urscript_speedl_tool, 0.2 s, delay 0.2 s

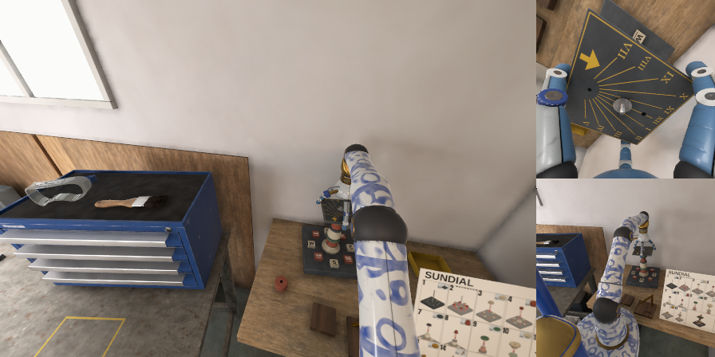R 290 521 578, -1 100 1, 11 -1 99, 142, tips 0 -85 145, 80 46 141, -80 46 141. Base. Camera 771, 0 53 85, 100 0 0

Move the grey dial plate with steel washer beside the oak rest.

speedl(in_tool([-0.001, -0.010, 0.001, 0.00, 0.00, 0.00]), a=5)
rq_move(0)
set_thumb([0.000, 0.042, 0.014])
set_index([-0.083, -0.046, 0.038])
set_middle([0.087, -0.055, 0.038])
set_base([0.000, 0.000, 0.00])
